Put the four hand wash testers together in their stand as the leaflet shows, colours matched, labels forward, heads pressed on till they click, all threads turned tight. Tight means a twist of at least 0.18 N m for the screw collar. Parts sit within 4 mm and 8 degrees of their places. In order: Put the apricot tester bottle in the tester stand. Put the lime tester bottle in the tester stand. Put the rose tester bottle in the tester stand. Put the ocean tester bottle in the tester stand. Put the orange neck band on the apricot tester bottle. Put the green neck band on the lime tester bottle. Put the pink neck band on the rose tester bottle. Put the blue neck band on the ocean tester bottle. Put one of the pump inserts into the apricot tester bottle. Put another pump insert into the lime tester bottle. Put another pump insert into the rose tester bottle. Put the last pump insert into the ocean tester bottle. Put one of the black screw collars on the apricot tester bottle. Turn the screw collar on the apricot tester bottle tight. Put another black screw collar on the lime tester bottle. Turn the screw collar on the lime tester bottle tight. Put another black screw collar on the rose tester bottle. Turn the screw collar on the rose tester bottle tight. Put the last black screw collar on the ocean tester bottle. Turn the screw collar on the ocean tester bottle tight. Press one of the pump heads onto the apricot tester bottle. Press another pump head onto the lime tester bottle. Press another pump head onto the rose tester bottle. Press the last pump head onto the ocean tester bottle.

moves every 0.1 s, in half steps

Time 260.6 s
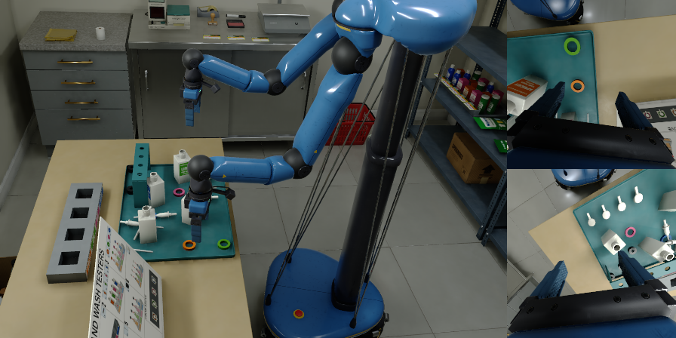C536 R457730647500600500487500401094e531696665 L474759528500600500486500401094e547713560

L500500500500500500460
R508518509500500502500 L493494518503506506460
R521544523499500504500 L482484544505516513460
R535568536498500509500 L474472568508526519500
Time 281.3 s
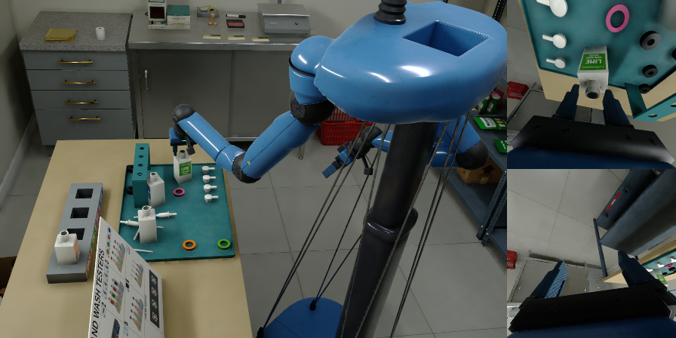C536 R590760620461585535433500426094e674690551 L449758632492591540402501478045e509714552

L498510500
hold
L500500500
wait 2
L500500500500502500460
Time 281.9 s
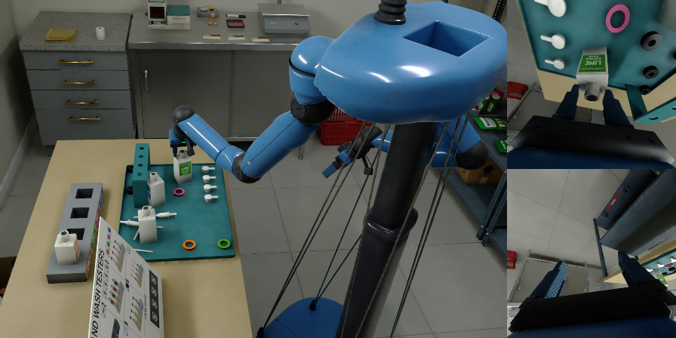C536 R590760620461585535433500426094e674690551 L448759632492591540402501478045e509714552

L500500500500502500460
L500498500500500502460
L500498500500500502462
L502500500500500500500
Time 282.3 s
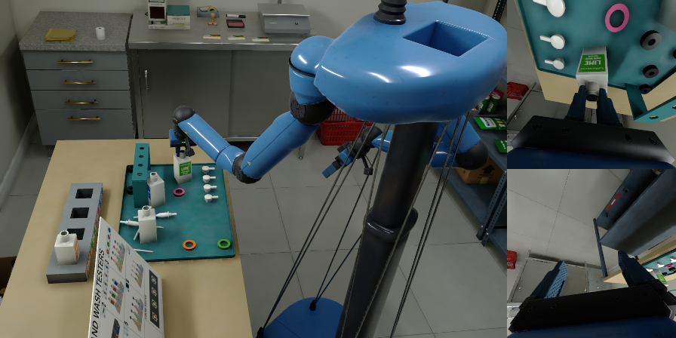C536 R590760620461585535433500426094e674690551 L448759632491591540402500479023e509714551

hold
hold
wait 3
L498468498
L495434497
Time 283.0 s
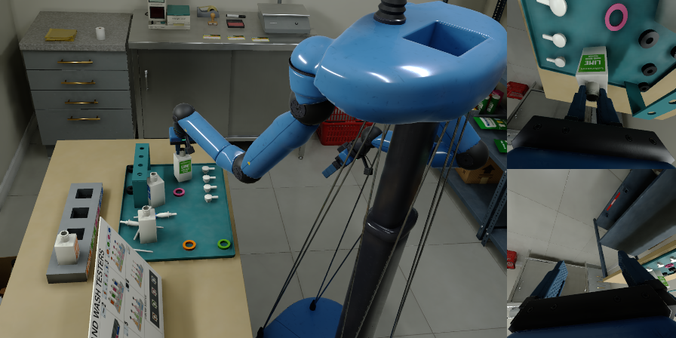C536 R590760620461585535433500426094e674690551 L448754632491591540402500479023e509714552

L481416483502494498500
L465412464505490495500
L449414446507486495500
L440422438507482493500
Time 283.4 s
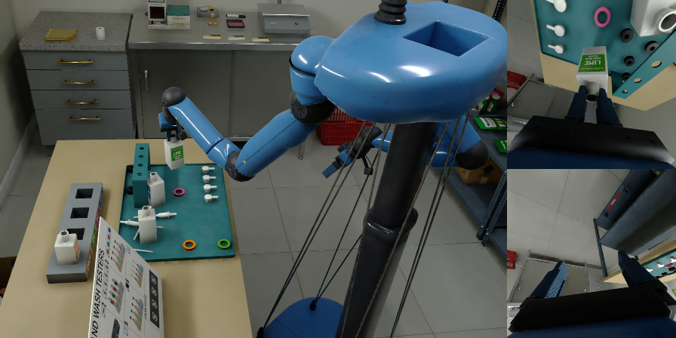C536 R590760620461585535433500426094e674690551 L440736623491590543405504470023e504712551

L433428433507478493500
L428434430507474493500
L421450427503468495500
L413466425498460498500
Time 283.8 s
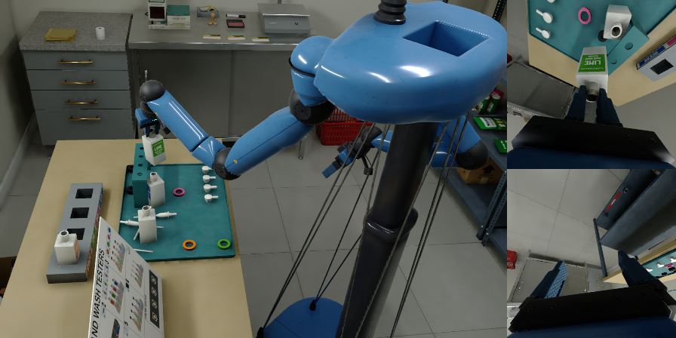C536 R590760620461585535433500426094e674690551 L422723607485589544414510450023e494708546

L410486419492456500500
L409500415490454500500
L412510411490452500500
L418518408490454500500
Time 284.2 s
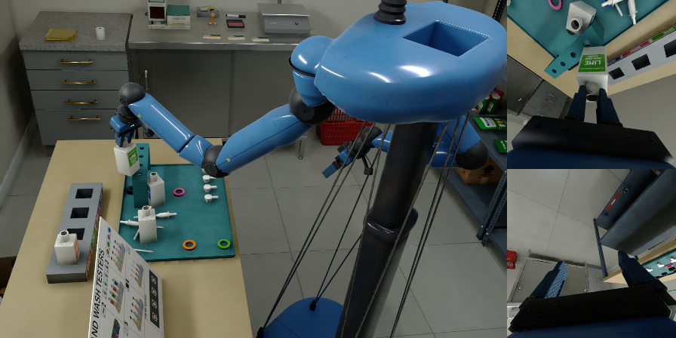C536 R590760620461585535433500426094e674690551 L405723590474591532434507425023e486704542

L424526406492458500500
L431534405493462497500
L437538404495464497500
L441542403496464499500
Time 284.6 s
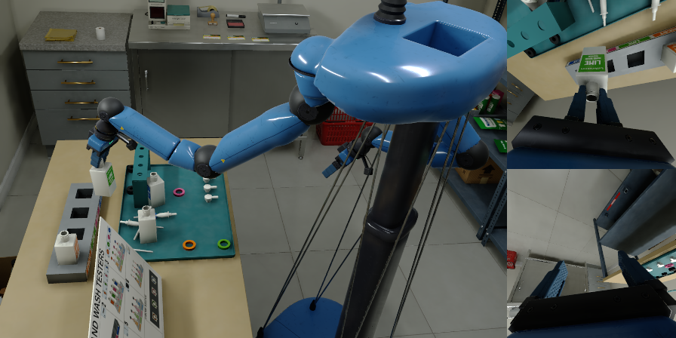C536 R590760620461585535433500426094e674690551 L387731566468593517462504407023e480700536

L443544401496468501500
L443542403496472503500
L449536410497476507500
L455532423498482509500
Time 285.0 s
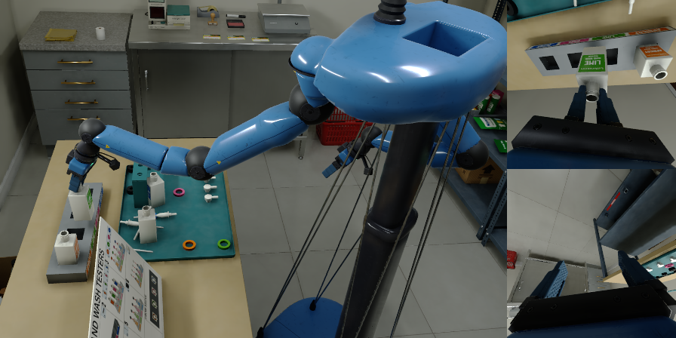C536 R590759620461585535433500426094e674690551 L375740546463593508482501402023e475697529

L467534441499488506500
L479534461499492506500
L490530479
L499524496
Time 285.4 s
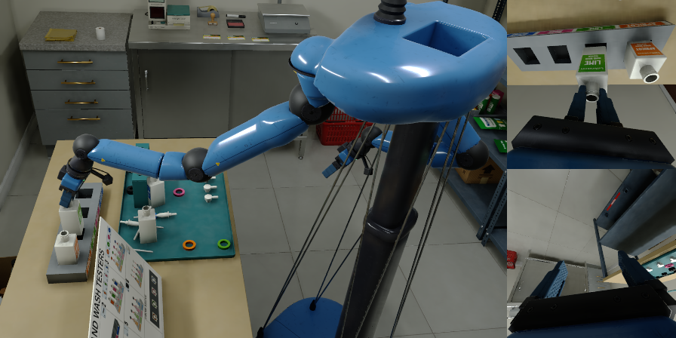C536 R590759620461585535433500426094e674690551 L371747538460591505487500401023e474696525

L500514502
L502506502
hold
L500500500
hold
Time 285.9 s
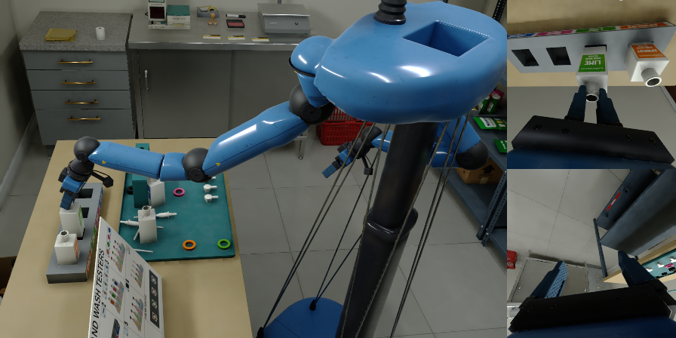C536 R590760620461585535433500426094e674690551 L371749538460591505487500401023e474696525

hold
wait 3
L500498502
hold
L502498500
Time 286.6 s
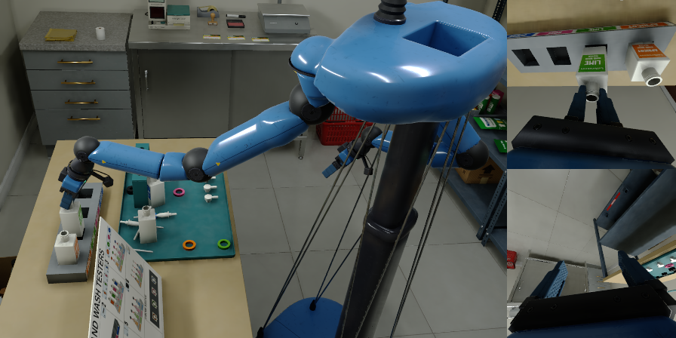C536 R590760620461585535433500426094e674690551 L371748538460591505487500401023e474696525

hold
hold
L500500498
L501504496500502502500
L501506496
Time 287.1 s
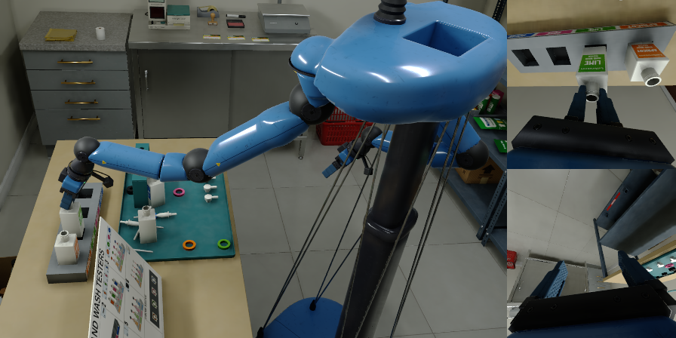C536 R590760620461585535433500426094e674690551 L371749538459591506486500401023e474696525

L502508498
L502510500
L502512500
L500510500
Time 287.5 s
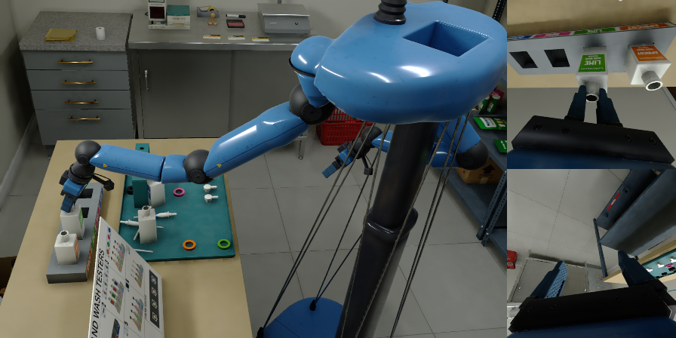C536 R590760620461585535433500426094e674690551 L371751538459591506486500401023e475697525

L500510500
L500510500
L502510500
L500508500
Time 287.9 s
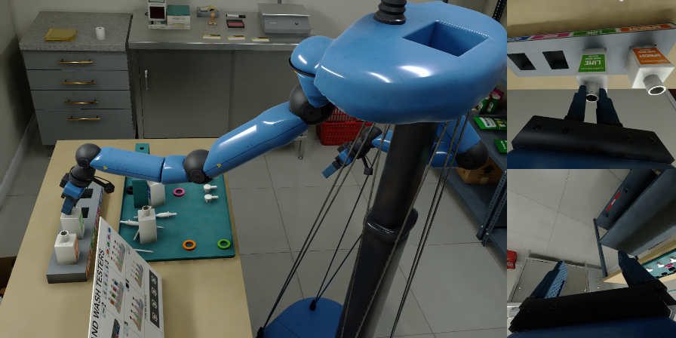C536 R590760620461585535433500426094e674690551 L371753538459591506486500401023e475697525

L500510500
L500510500
L500510500
L500508500
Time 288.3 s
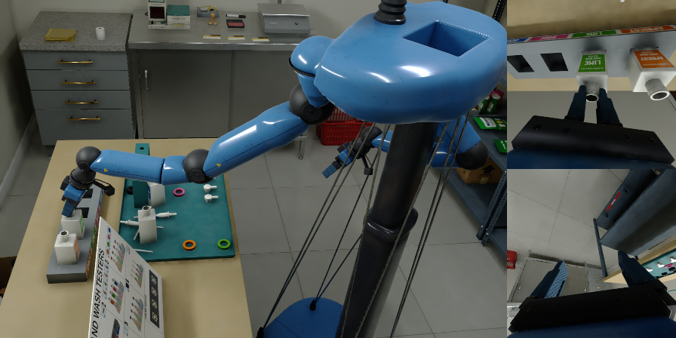C536 R590760620461585535433500426094e674690551 L371756538459591506486500401023e474696525

L502508500
L502506500
L500504500
hold
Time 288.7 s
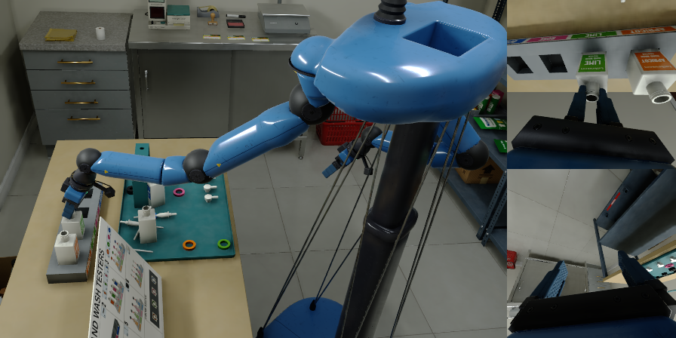C536 R590759620461585535433500426094e674690551 L371757538459591506486500401023e474696525

hold
hold
L500502500500500500514
hold
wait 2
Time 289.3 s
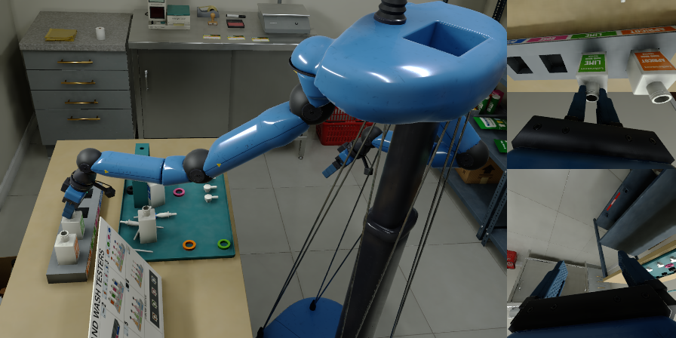C536 R590760620461585535433500426094e674690551 L371757538459591506486500401028e474696525

hold
hold
hold
hold
L500484500500500500508
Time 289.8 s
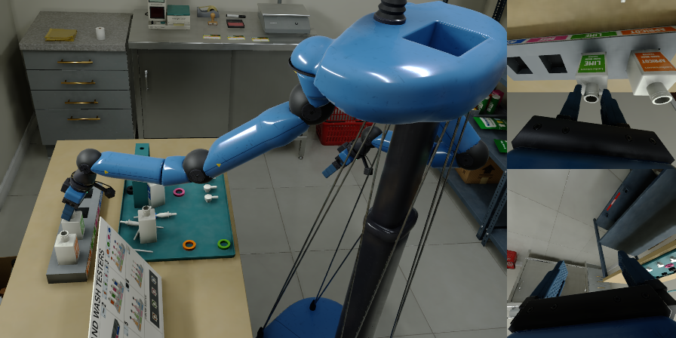C536 R590759620461585535433500426094e674690551 L371758538459591506486500401037e474696525

L500472500
L502472500
L505476503
L511482506500500502500
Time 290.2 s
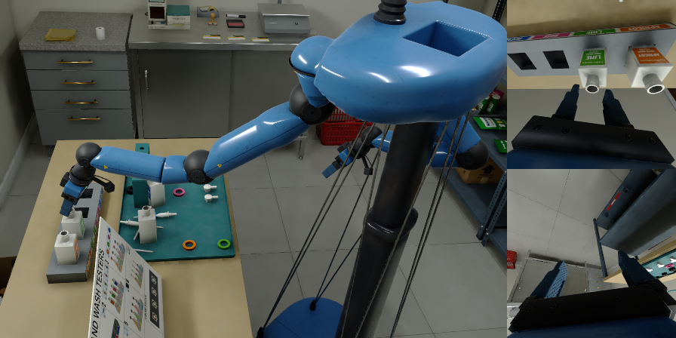C536 R590760620461585535433500426094e674690551 L372752538459591506486500401045e475697525

L518490509
L521494512498498502500
L525498516499498504500
L534500518499498504500
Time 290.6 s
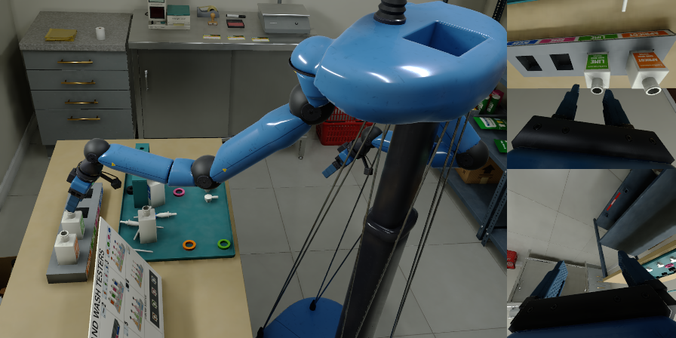C536 R590760620461585535433500426094e674690551 L376750541457590505487499401045e481703526

L546500520499498504500
L566500524499498506500
L584500525500496508500
L600494522500496510500
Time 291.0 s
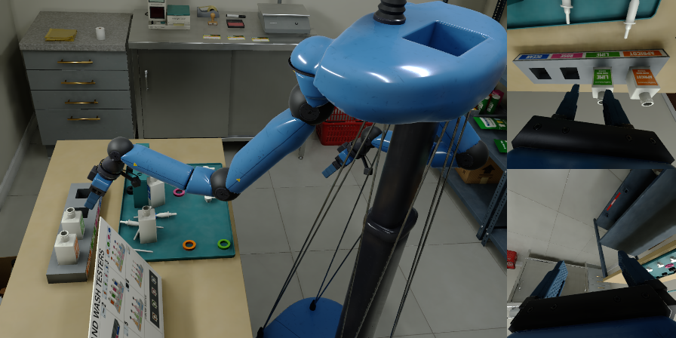C536 R590760620462585535433500426094e674690551 L391750545452588503489498401045e495714527

L609488518502496510500
L612484512502494510500
L611482506502494510500
L602480501501494508500
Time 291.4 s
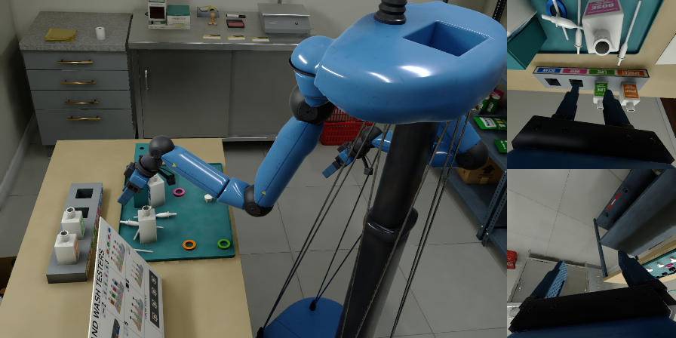C536 R590760620461585535433500426094e674690551 L412747548446584503493498400045e519725524

L589482496501494506500
L568494493503496506500
L546506494503498504500
L520516498
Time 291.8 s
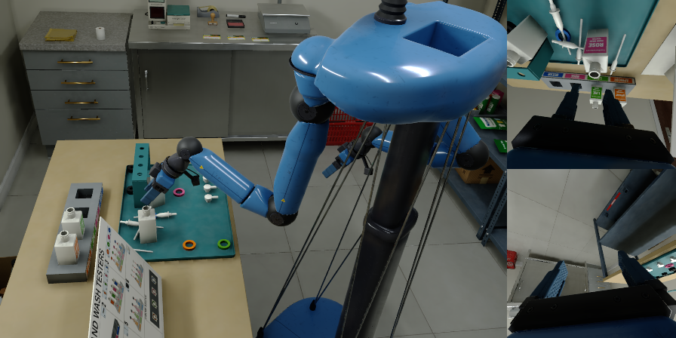C536 R590760620461585535433500426094e674690551 L431745547441581502496500400045e535728520

L502520500
L496514501500500500500
L496506501
hold
